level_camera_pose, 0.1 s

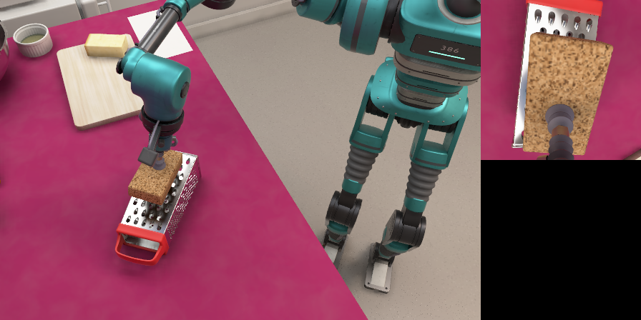R -155 664 511, -19 97 -14, -97 -21 -10, 0. Camera 793, -1 79 62, 100 1 0
R461666378481597486403479490000

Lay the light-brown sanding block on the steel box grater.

R460669377490599495401489488000
